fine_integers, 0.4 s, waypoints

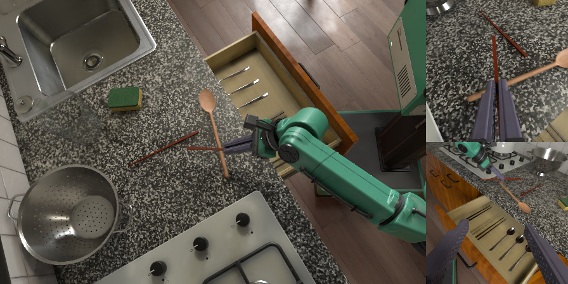R 406 -209 417, 27 84 -48, 96 -29 3, 80. L 563 222 240, 74 -5 -67, -6 -100 1, 4. Camera 484 466 970, 15 -33 -93, -99 -4 -15
40608,-20854,41747,-18239,-13809,-11142,8000,56275,22214,24010,28358,-704,12661,390

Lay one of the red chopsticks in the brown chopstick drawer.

40607,-20896,41737,-18245,-13802,-11154,8000,43553,12308,23297,29870,3214,11163,3
